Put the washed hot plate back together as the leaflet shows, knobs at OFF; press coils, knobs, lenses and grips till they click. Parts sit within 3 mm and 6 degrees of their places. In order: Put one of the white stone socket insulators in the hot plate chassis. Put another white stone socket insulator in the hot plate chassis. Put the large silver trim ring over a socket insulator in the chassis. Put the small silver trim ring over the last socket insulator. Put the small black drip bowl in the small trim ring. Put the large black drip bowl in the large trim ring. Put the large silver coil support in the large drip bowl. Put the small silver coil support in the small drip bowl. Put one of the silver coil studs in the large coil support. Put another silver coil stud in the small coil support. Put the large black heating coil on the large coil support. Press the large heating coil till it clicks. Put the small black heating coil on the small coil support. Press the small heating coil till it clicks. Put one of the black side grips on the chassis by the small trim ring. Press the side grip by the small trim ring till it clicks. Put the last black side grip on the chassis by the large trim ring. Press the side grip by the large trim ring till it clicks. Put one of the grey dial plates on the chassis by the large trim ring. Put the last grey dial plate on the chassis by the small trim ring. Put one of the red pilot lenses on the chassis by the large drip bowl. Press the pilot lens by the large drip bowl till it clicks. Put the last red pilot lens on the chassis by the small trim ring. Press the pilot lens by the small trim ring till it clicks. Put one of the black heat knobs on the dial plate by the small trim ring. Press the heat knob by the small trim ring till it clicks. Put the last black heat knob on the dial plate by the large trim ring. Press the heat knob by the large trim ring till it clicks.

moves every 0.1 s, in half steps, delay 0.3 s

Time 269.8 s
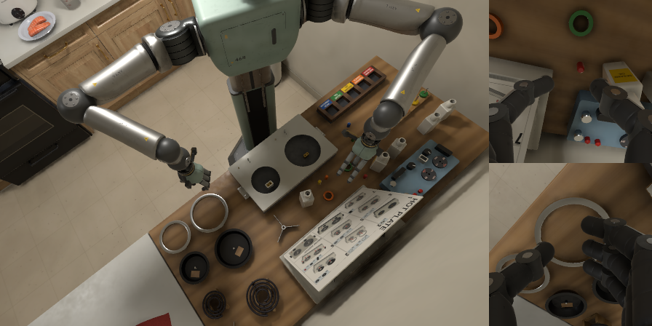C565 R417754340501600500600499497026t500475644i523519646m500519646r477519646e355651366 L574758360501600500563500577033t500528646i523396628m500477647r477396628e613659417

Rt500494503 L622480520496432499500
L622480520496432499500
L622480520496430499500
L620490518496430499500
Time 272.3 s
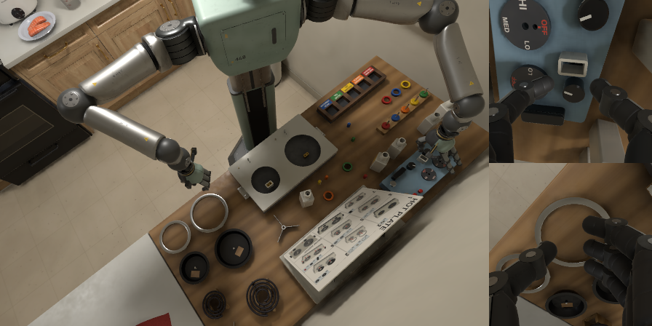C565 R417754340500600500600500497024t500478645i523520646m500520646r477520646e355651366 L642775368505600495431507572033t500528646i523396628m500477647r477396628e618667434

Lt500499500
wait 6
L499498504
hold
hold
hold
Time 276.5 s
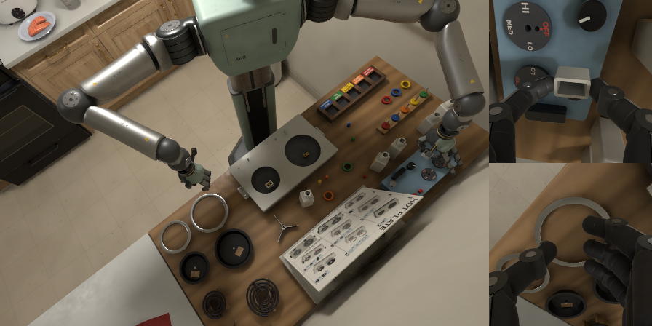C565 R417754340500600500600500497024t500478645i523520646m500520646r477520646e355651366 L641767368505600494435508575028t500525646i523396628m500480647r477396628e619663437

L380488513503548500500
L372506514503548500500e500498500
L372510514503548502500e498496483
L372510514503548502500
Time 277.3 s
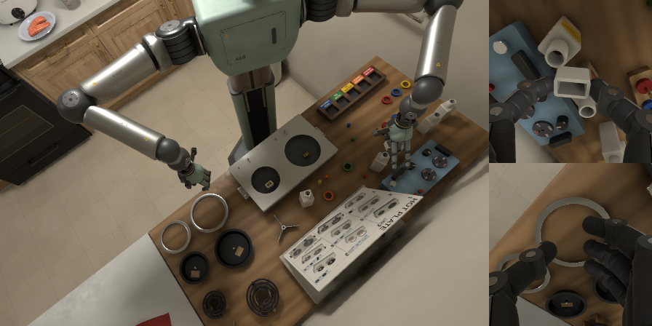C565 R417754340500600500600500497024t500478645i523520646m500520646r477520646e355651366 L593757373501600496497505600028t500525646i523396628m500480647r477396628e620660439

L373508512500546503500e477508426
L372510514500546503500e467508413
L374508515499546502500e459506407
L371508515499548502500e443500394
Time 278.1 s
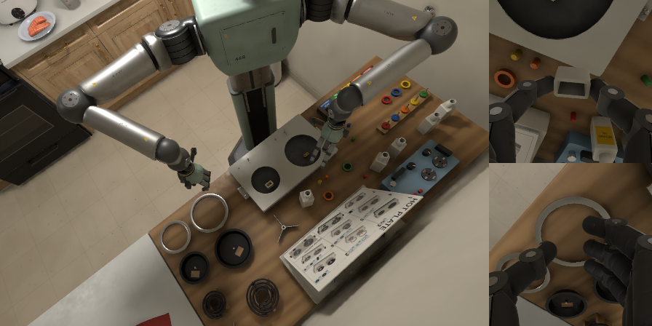C565 R417754339500600500600500497024t500478645i523520646m500520646r477520646e355651366 L538761379496600496563505578028t500525646i523396628m500480647r477396628e605663404

L482574506500514503500
L503548502
hold
hold
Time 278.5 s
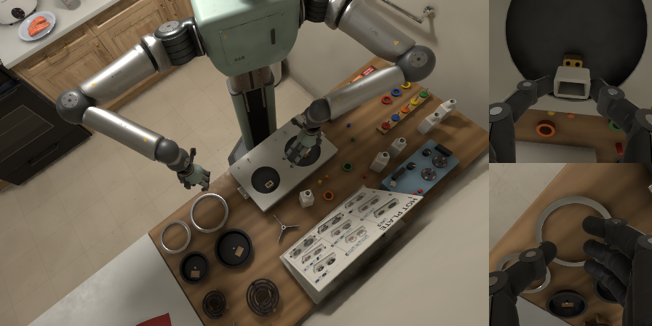C565 R416755339501600500600499497024t500478645i523520646m500520646r477520646e355651366 L524775380495600497579506561028t500525646i523396628m500480647r477396628e594673394

hold
L498504499498500499500
L498508496
L500506497
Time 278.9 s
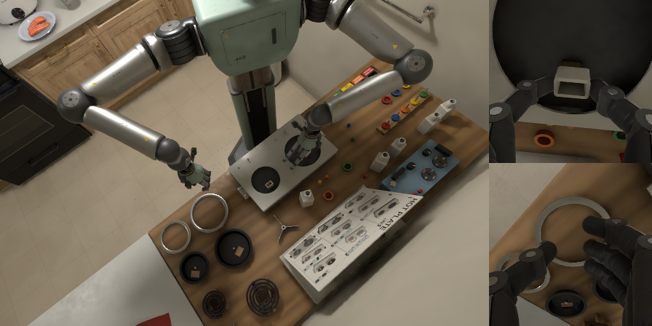C565 R417754339501600500600499497024t500478645i523520646m500520646r477520646e355651366 L524777380494600497579506561028t500525646i523396628m500480647r477396628e595674394

hold
hold
hold
hold
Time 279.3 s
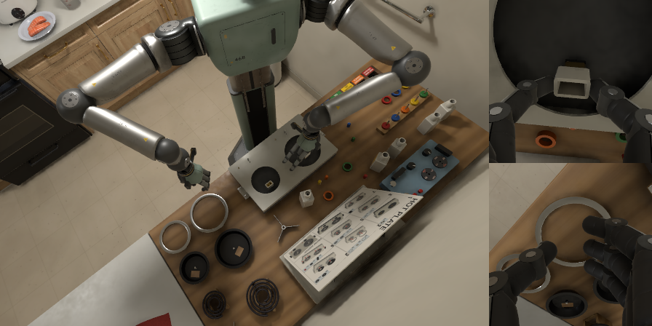C565 R416754339501600500600499497024t500478645i523520646m500520646r477520646e355651366 L524779379495600497579506561028t500525646i523396628m500480647r477396628e594675394

hold
L503500502
L505500504
hold
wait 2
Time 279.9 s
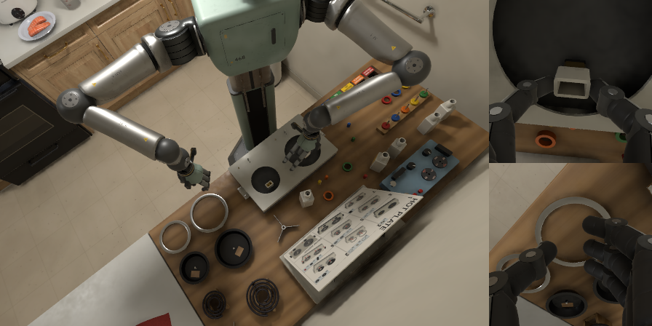C565 R416754339501600500600499497024t500478645i523520646m500520646r477520646e355651366 L524779379495600497579506561028t500525646i523396628m500480647r477396628e594675394

L500504503
L499512502
L499516502
L500518503
L502520504
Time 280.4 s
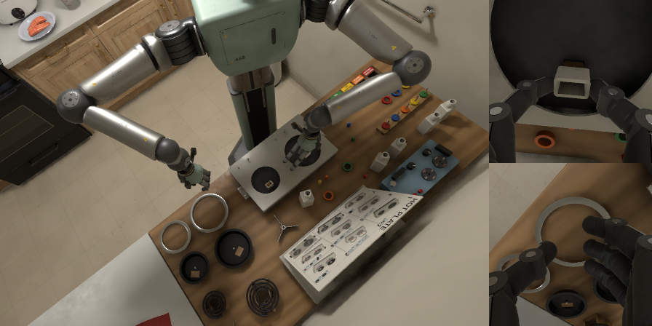C565 R416754339501600500600499497024t500478645i523520646m500520646r477520646e355651366 L524780379495600497579506561028t500525646i523396628m500480647r477396628e594676394

L500518503
L500510503
hold
hold
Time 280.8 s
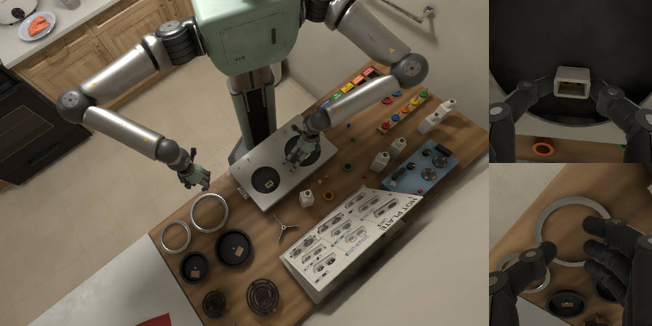C565 R416754339501600500600499497024t500478645i523520646m500520646r477520646e355651366 L524784380495600497579506561028t500525646i523396628m500480647r477396628e593679394

hold
Lt500508500m500491500
Lt500513499
Lt500515498m500492499
Lt500505499m500495499
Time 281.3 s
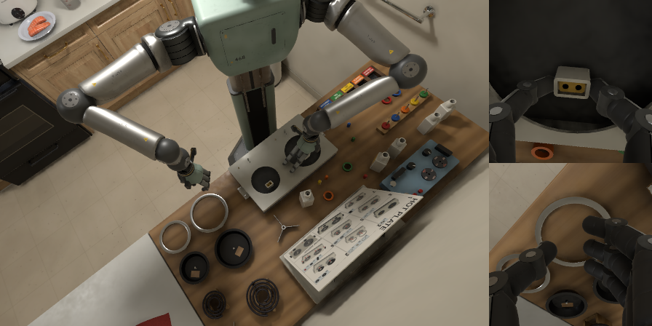C565 R416754339501600500600499497024t500478645i523520646m500520646r477520646e355651366 L524785380495600496579506561028t500525646i523396628m500479647r477396628e593679395

Lt500496500m500499500
Lt500492500m500501500
Lt500493500
Lt500495500
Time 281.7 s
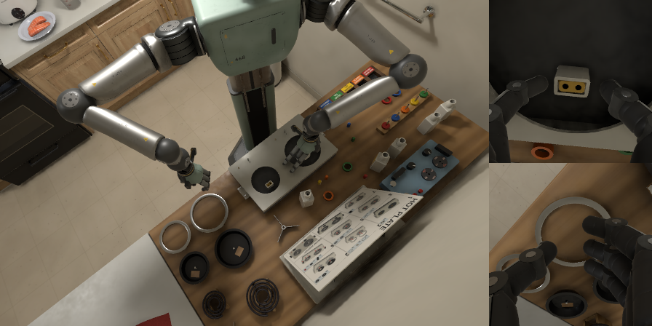C565 R416754339501600500600499497024t500478645i523520646m500520646r477520646e355651366 L524785380495600496579506561048t500537644i523396628m500471646r477396628e593679395

hold
hold
hold
R523532477499502502500 L503466502e504474495
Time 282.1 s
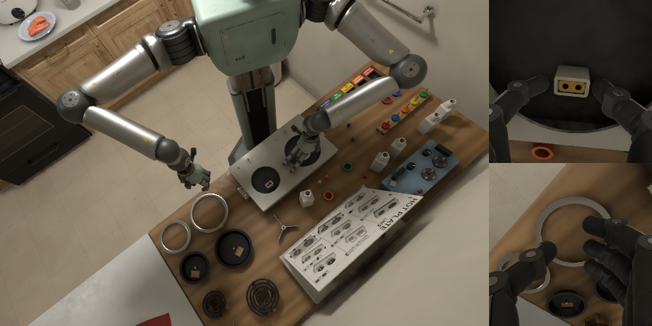C565 R416754339501600500600499497024t500478645i523520646m500520646r477520646e355651366 L524785380495600496579506561039t500529645i523396628m500472647r477396628e593679395

R548564452500506503500e568526429 L513434503500498500500
R561578441500508503500 L553432504503490500500
R564580441499508502500 L593446507504480498500
R563576443499506502500 L613454515504474498500
R557570451499506502500 L612456517502474497500
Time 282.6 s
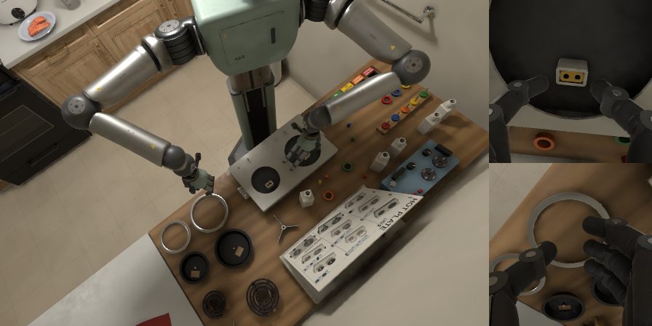C565 R423763333499600500600501494024t500478645i523520646m500520646r477520646e367656355 L526776380495600496578506562038t500528645i523396628m500472647r477396628e598672397

R540566465497506500500 L610456515502474497500e557462593
R520560480 L610456513502474497500e548462594
R503538492 L608456511502474497500e538466591
L605456512502474497500
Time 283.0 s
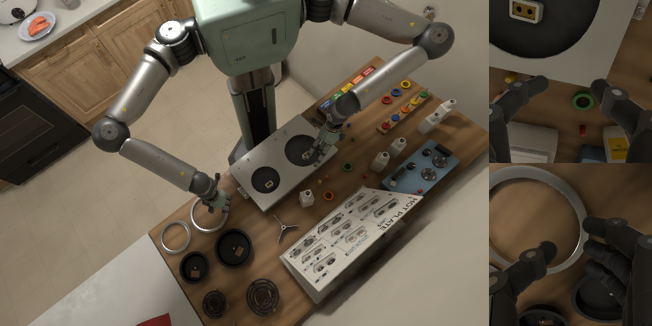C565 R436780321498600501599502489024t500478645i523520646m500520646r477520646e384665345 L550766382497600498565503576038t500528645i523396628m500472647r477396628e613663417

L589462509502478497500
L572470508502484497500
R500498500 L542482505501490498500
hold
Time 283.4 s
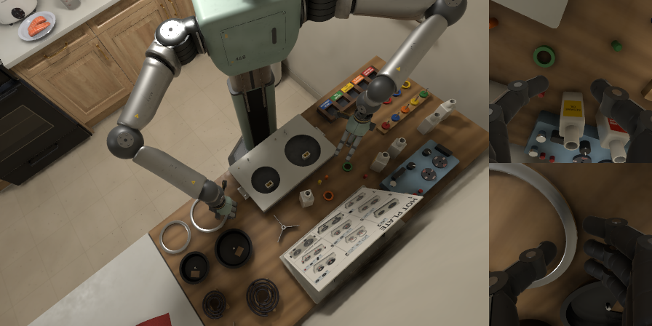C565 R437787319498600500599502488024t500478645i523520646m500520646r477520646e386668344 L573757384499600499550501587038t500528645i523396628m500472647r477396628e619657437

hold
hold
hold
hold
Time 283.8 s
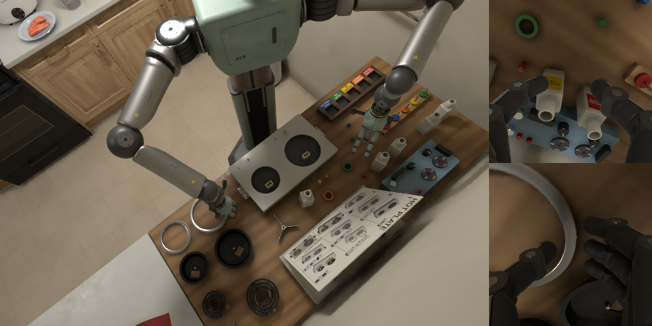C565 R437787319498600500599502488024t500478645i523520646m500520646r477520646e386668344 L581754384499600500544500590038t500528645i523396628m500472647r477396628e620657441

R499498504
L497500500
hold
R499498502
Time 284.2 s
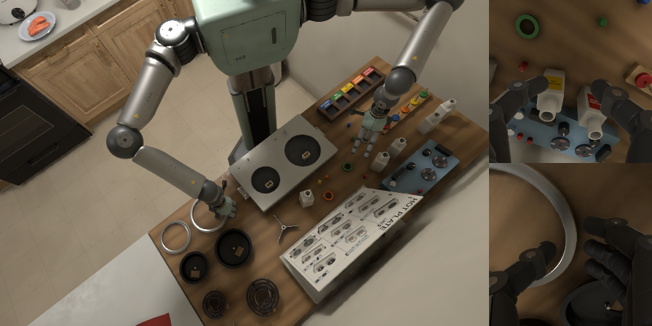C565 R437787319498600500599502488024t500478645i523520646m500520646r477520646e386668344 L581754384499600500544500590038t500528645i523396628m500472647r477396628e620657441

hold
hold
R498514499
R498530496500502500500
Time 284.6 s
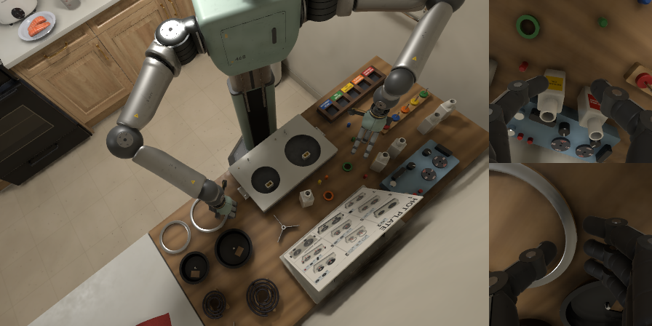C565 R437787319498600500599502488024t500478645i523520646m500520646r477520646e386668344 L581755384500600500544500590038t500528645i523396628m500472647r477396628e620657440

R498534496
R498528499 L499498502
R500522500
R498518503
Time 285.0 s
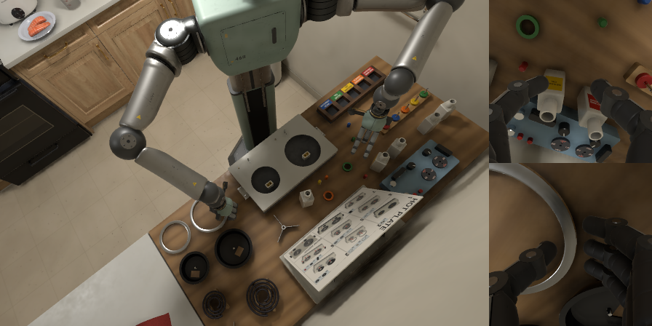C565 R437792318498600500599502487024t500478645i523520646m500520646r477520646e388671344 L581755384499600500544500590038t500528645i523396628m500472647r477396628e620657440

hold
R499502502
hold
Ri500501501
